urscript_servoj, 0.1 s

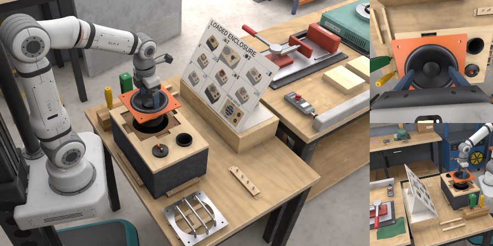R joints -27 -7 127 -1 57 6, 365 151 272, 5 1 -100, 35 -94 0, 88. Torso joints 478. Base. Camera 249 -859 1143, 17 69 -70, 98 -22 2
servoj([-0.4636, -0.1169, 2.2187, -0.0088, 0.9916, 0.1094])
rq_move(50)
set_torso([0.478])
set_base([0.000, 0.000, 0.0000])

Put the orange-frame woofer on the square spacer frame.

servoj([-0.4664, -0.0751, 2.2722, -0.0078, 0.9004, 0.1114])
rq_move(18)
set_base([0.000, 0.000, -0.0003])
